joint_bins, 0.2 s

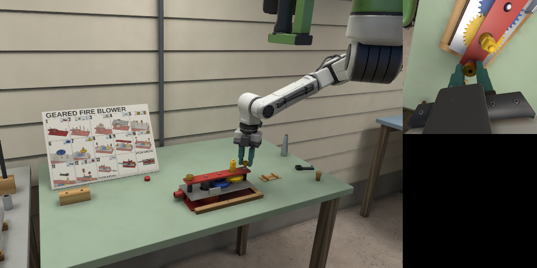R joints 44 82 -122 128 62 -71 -40, 708 74 120, 0 0 -100, 76 65 0, 26. Torso joints 564. Base. Camera -178 723 609, 84 -43 -33, -45 -89 4

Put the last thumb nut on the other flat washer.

127 127 126 126 127 130 128 38 128 128 128 128
